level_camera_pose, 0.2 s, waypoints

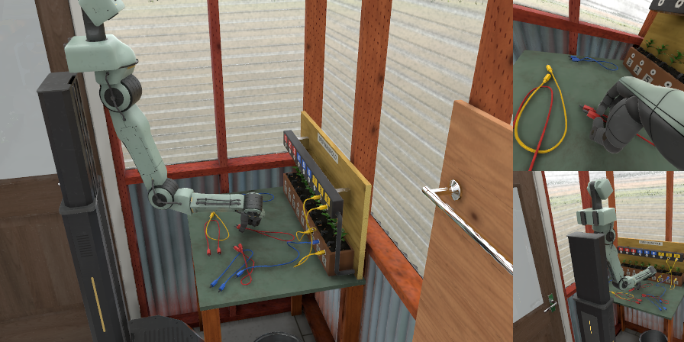R -78 1097 1642, -32 94 13, 38 0 93, 0, tips 22 42 129, 25 67 132, 8 53 78, -14 49 70. Base. Camera 1121, -1 45 89, 100 2 0
R480774660468594513538500593000t500500500i500500500m500500500r500500500 B500500500

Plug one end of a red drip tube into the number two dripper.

R481774660468594513538500593000t503524486i505477484m500501498r500501498
